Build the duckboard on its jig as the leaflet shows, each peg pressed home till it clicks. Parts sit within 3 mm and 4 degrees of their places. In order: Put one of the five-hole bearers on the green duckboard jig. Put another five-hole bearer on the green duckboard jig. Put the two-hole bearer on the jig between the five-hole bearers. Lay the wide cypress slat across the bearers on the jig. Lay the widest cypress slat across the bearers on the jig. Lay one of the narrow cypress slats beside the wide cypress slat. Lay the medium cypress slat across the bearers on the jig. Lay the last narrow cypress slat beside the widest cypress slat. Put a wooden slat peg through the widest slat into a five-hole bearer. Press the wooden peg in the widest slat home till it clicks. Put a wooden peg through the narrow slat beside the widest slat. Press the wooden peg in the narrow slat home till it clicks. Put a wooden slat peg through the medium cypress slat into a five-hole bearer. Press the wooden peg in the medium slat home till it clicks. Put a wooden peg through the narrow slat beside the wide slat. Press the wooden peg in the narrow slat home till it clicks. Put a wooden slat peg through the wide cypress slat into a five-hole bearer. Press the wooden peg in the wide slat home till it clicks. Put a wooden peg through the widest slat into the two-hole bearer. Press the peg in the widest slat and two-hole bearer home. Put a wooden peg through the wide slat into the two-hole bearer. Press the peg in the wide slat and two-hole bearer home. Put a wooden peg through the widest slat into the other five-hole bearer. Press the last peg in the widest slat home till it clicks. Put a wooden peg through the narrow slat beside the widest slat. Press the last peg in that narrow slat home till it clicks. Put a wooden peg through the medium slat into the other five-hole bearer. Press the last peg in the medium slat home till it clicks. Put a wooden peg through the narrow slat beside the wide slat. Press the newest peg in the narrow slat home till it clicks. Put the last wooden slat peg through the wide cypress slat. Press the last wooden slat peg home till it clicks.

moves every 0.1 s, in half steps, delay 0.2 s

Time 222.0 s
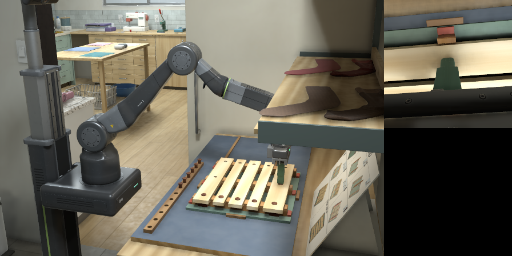C517 R572653590501600499470500405000e496555625

R498518500
R498504500
R496492499
R492484501500500500527
R471484503
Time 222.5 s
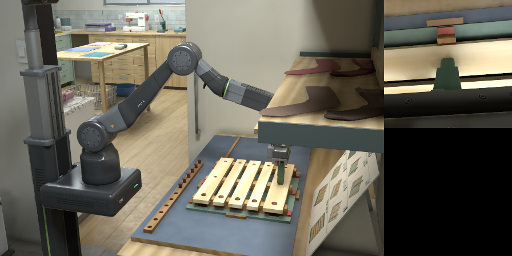C517 R572653590500600500470500405000e495555625

R444490507
R417494511
R398498514
R390498515
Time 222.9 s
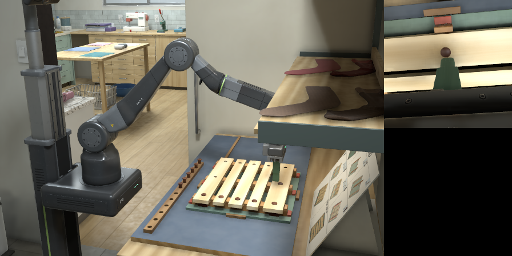C517 R564651591500600500470500405006e488547626

R388498514
R388498514
R390500515
R390500515
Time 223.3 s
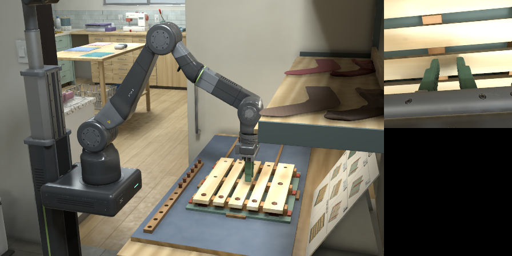C517 R540651595500600500469500405027e473535628

R390498515
R390498515
R390500515
R390506515
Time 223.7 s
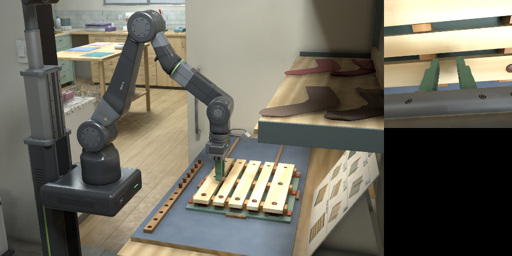C517 R517651598500600500469500405027e458526631

R396512514
R419514511
R446512507
R473508504
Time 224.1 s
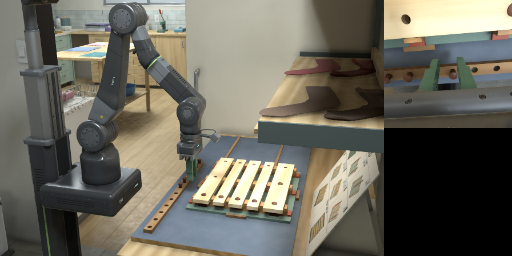C517 R494653601500600500469500405027e446521633

R489504502
hold
hold
R500498500
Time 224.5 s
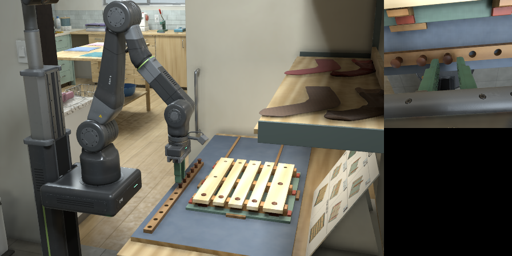C517 R489654602500600500470500405027e445521633

hold
R500506500
R500520500
R500524500
R500518500
R498510502
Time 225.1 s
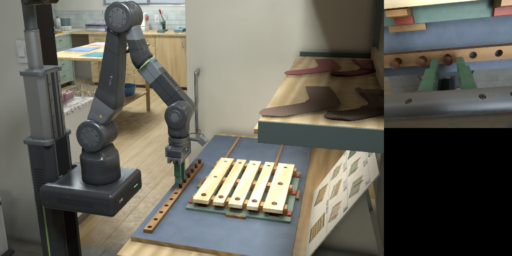C517 R489657601500600500470500405027e448522632

R498504502
hold
R500500500500500500473
hold
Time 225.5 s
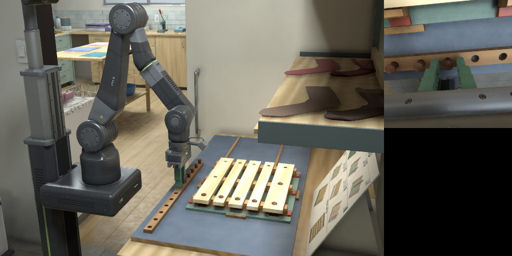C517 R489659602500600500470500405027e450523632

hold
hold
hold
hold
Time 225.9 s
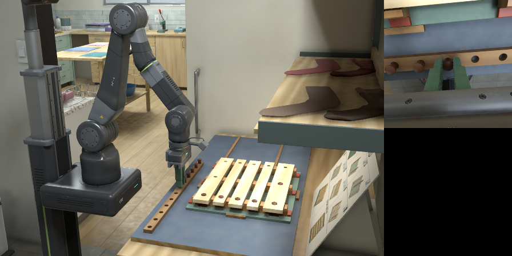C517 R489659602500600500470500405015e450523632

R498496502
R498486502
R502472500
R520456503
R539448508
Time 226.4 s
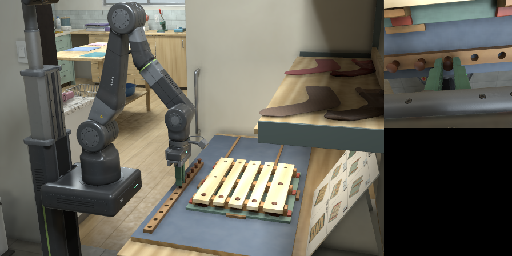C517 R490656602500600500469500405015e447522633

R566458515
R588476518
R596492520
R590498519
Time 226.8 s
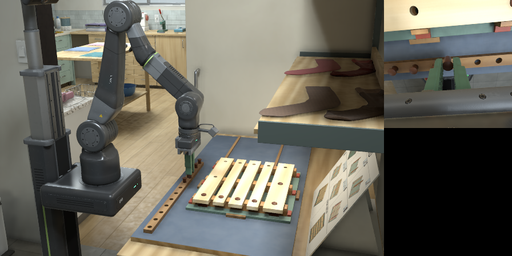C517 R503648604500600500469499405015e448522635

R569502513
R545502509
R521502506
hold
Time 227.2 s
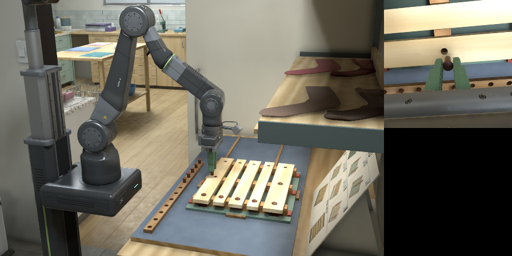C517 R519648607499600500469500405015e458526635

R498498500
hold
hold
hold
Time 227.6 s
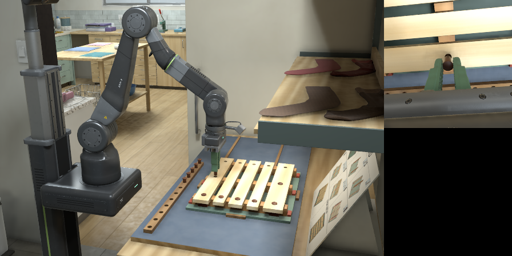C517 R520648607500600500469500405015e458526635

R498504500
R498508500
R498514500
R498516500
R498516500
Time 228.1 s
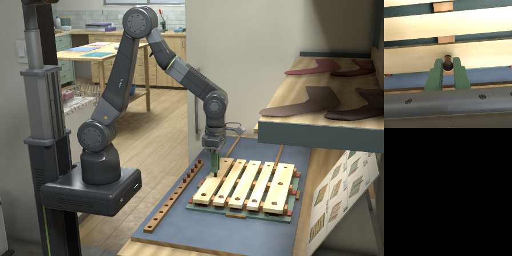C517 R520650607500600500469500405015e460526635

R498514502
R496514501
R496514501
hold
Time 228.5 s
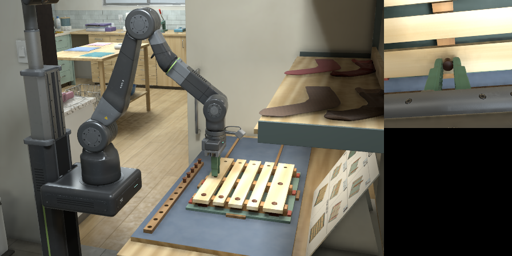C517 R520653607500600500470500405015e462527635

hold
R498504502500500500510
R498504502500500500509
hold
R498502500
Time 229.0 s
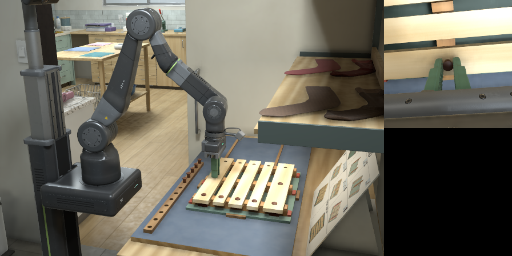C517 R520654607500600500469500405016e462528635

R498496500
R498482500
R500470502
R498476502
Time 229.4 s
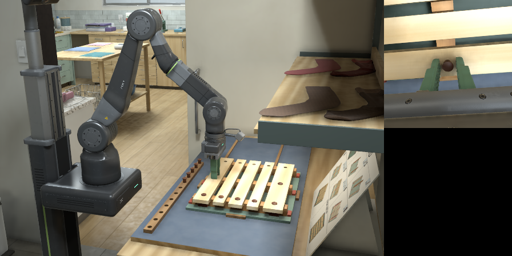C517 R519654607500600500470500405024e461527635

R498490500
R498498500
hold
R498498502500500500476
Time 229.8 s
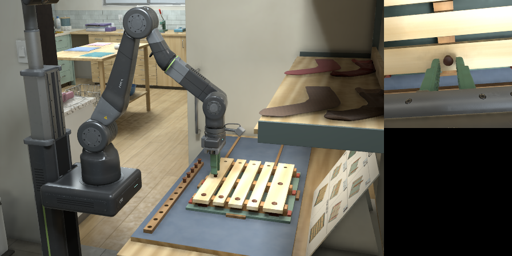C517 R520650607500600500470500405024e459526635

hold
hold
hold
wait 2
R498500500
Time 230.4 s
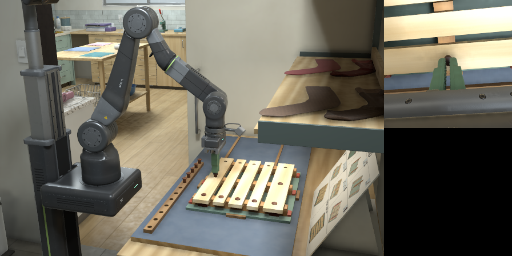C517 R519650607500600500470500405000e459526635

R498510500
R498518500
R498522500
R498530500
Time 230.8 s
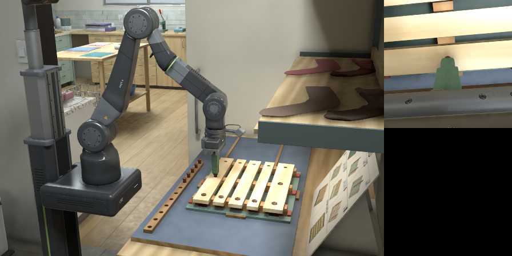C517 R519651607500600500470500405000e460527635

R500536500
R500532500
R500500500500500500510
R500500500500500500505
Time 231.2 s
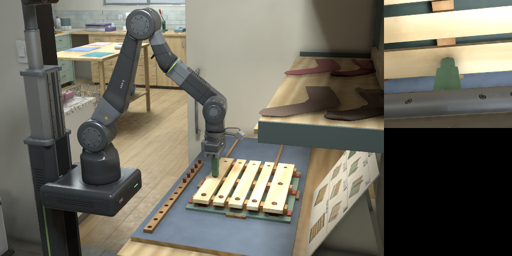C517 R519653607500600500470500405000e462527635

hold
hold
hold
R498492500
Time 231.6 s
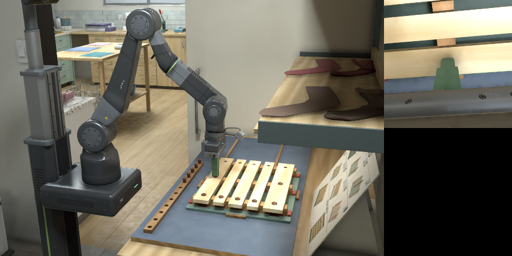C517 R519653607500600500470500405006e462527635

R496486499500500500527
R486486502499500496500
R471492505497500491500
R443496511494500485500
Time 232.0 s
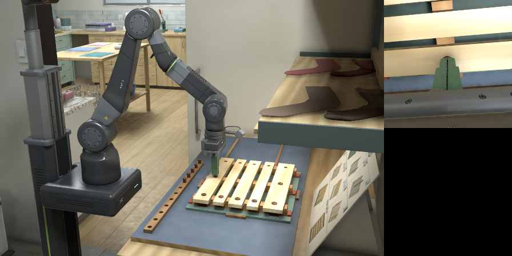C517 R518652607501600500469500405000e459526635

R423500514493500479500
R410504516494500477500
R412510516494500477500
R433514513495500481500
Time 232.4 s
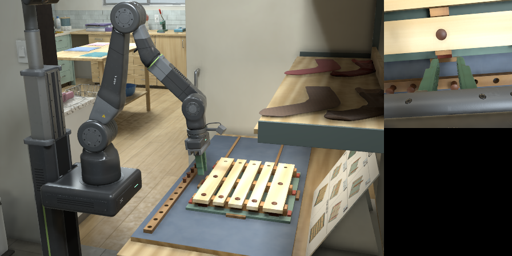C517 R504652610515599495469500405027e445520638

R456512507496500487500
R479508503
hold
hold
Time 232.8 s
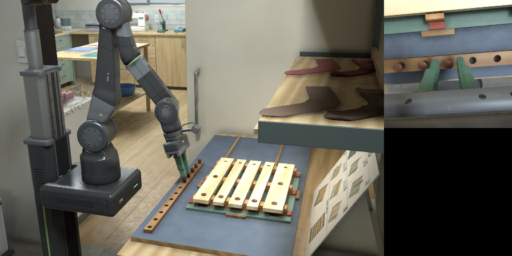C517 R493654612525596492470500405027e437518640

hold
hold
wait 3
R500510502
R500522502
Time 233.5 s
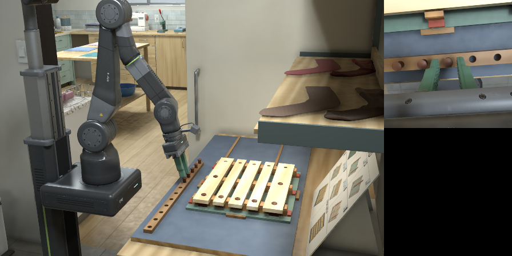C517 R493654612525597492470500405027e437519640

R500522500
R500514500
hold
hold
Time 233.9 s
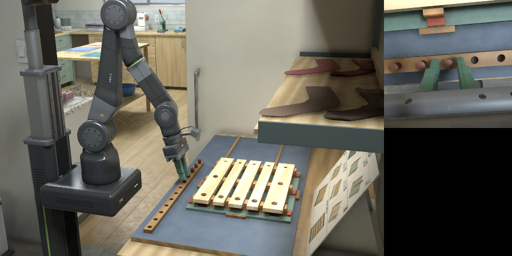C517 R493658612525597492470500405027e442520639

R500500500500502500500
R500500500500502500473
hold
hold
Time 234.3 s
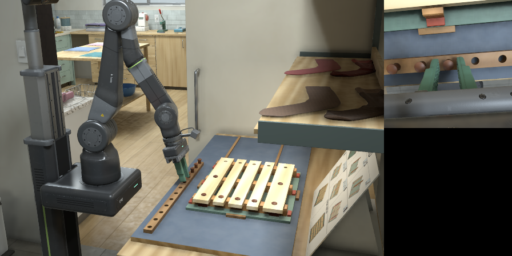C517 R493659612525597492469500405027e443520639

hold
hold
hold
R498492500
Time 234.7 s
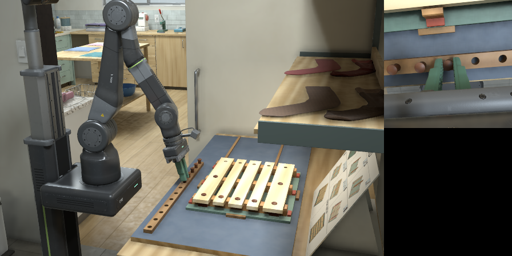C517 R493658612525597492469500405015e443520639

R498476500
R508460501
R526446504
R553452509
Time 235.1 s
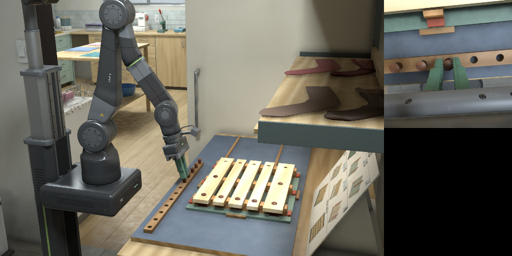C517 R494654612525597492469500405015e437518640

R581470511
R601490514
R607498515
R607500515
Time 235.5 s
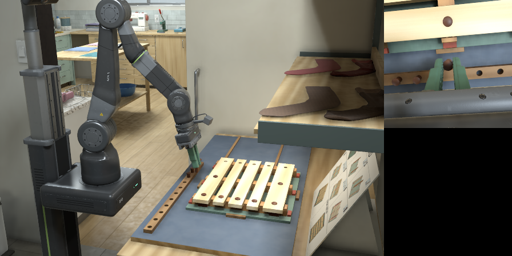C517 R510647615524597492469500405015e441519641

R605498515
R605498515
R607498515
R607500515
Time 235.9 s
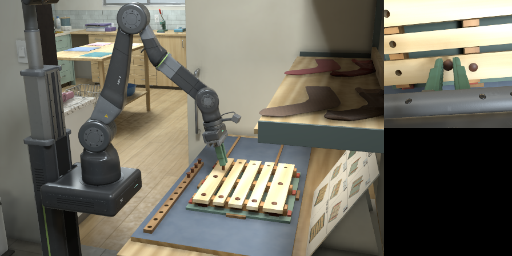C517 R533647618524597492469500405015e457525642

R605500515
R605498517
R605498517
R603498515
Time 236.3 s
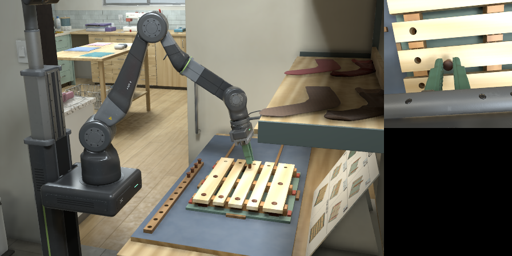C517 R557647621524597492469500405015e472533643

R603498515
R589500512
R563502508
R536500506
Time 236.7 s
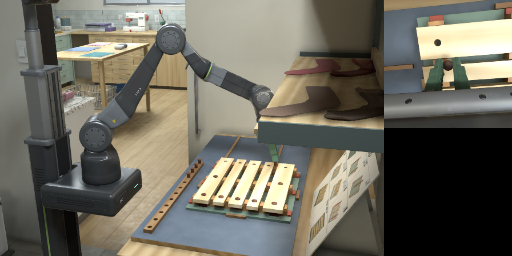C517 R579647624524597492469500405015e486543644

R512498502
hold
hold
hold
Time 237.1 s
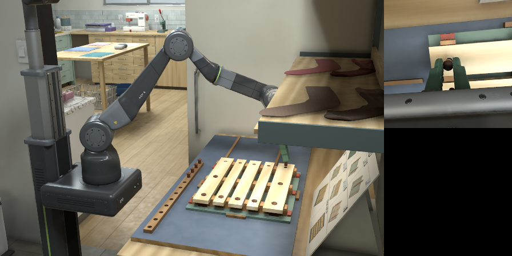C517 R584647625525597492469500405015e489546645

hold
R496496499
hold
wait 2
R500500498
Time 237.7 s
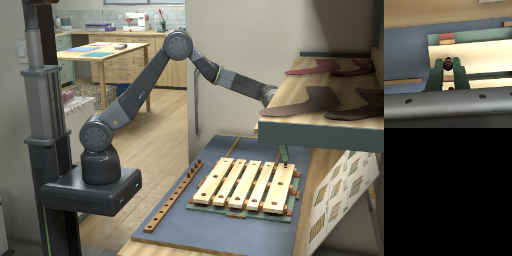C517 R583647625525597492469500405015e489546645

R500504498
R500508500
R498510500
R498510500
R498512500
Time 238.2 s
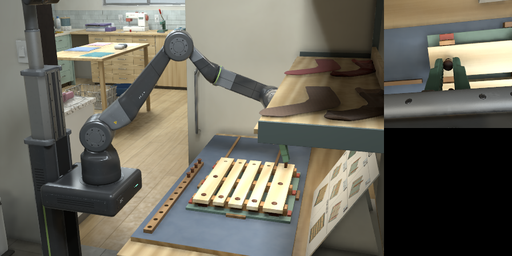C517 R584649625525597492469500405015e490547645

R498512500
R496514499
R496512497
R498514498
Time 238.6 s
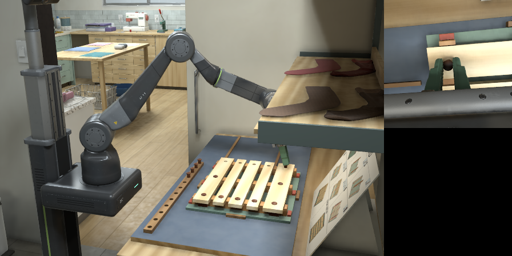C517 R584651625525597492469500405015e491548645

hold
R498504500
hold
hold
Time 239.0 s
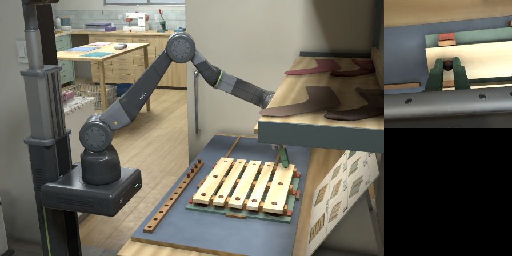C517 R584653625525596492469500405015e491548645

R498504500500500500510
hold
hold
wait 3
R496490499503500509500
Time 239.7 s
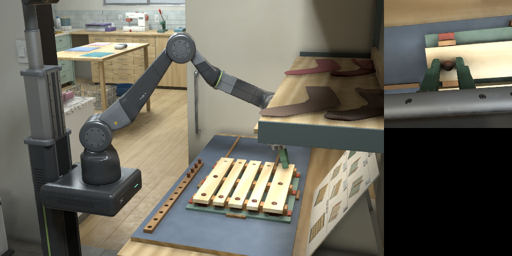C517 R584654625525597492469500405025e492549645

R494476499507500521500
R496476499509500530500
R496486499511500532500
R498494500508500526500
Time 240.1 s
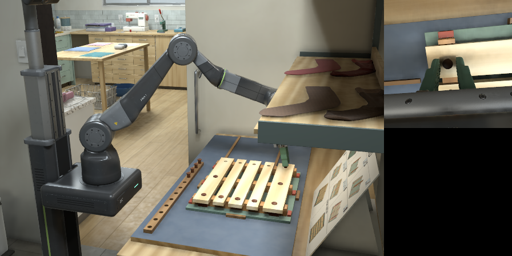C517 R583650625512599496469500405025e495552643

R498496500504500513500
hold
hold
R498500500500500500475
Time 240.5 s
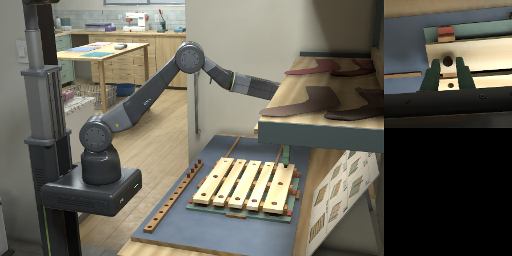C517 R583650625500600500469500405025e499557642

R498500500
hold
hold
hold
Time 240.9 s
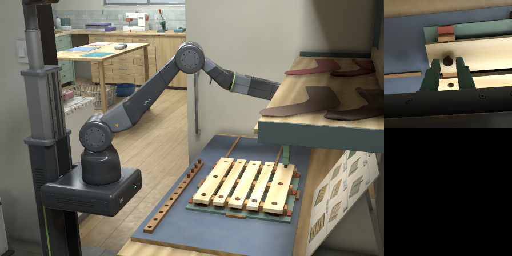C517 R583650625499600500469500405023e499557642

hold
R498504500
R498512500
R498520500
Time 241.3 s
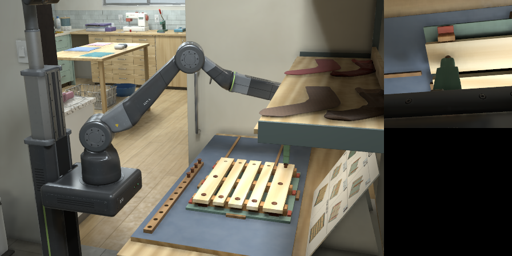C517 R583650625500600500469500405000e499557642

R498526500
R498534500
R498540500
R498532500
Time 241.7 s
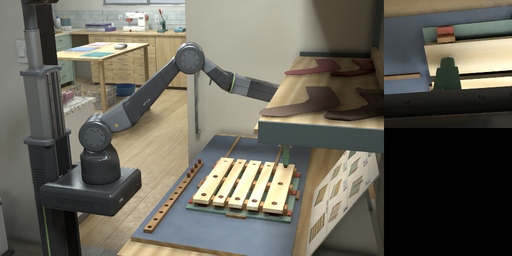C517 R583653625500600500469500405000e500558642

hold
hold
R500518500
R500506500
R500492500
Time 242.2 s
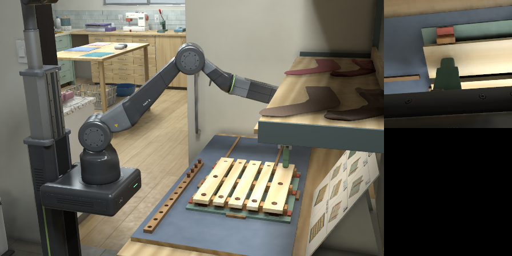C517 R583653625500600500469500405000e500558642

R496482499500500498527
R478482498
R456490499
R429496499
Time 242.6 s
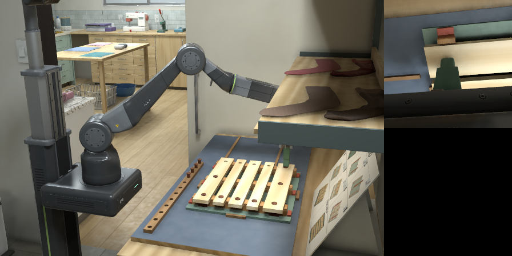C517 R583652625500600500469500405000e498556642

R407498497
R397496495
R395498497
R395500497
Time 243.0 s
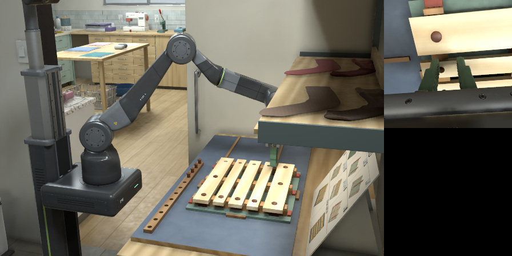C517 R567651624500600500469500405027e486544642

R395498497
R395498497
R395498497
R397498497
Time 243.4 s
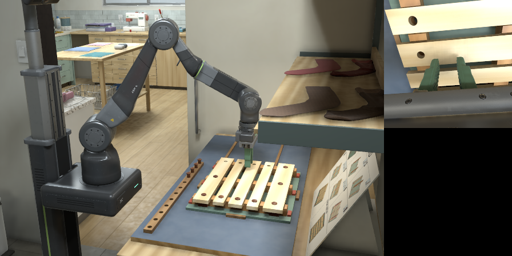C517 R544651624501600500469500405027e472533642

R397498497
R395500497
R395502497
R397506497
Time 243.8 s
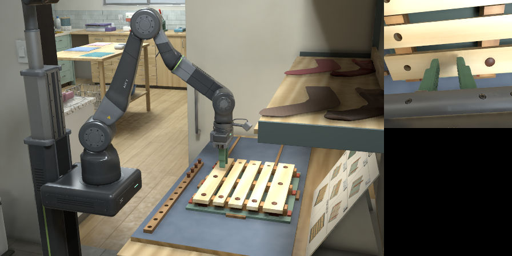C517 R522651623501600500469500405027e458525642

R403512496
R423514498
R450512498
R476506500
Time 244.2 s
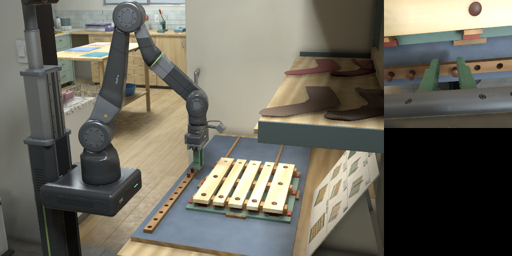C517 R501653623501600500469500405027e446521642

hold
hold
hold
hold
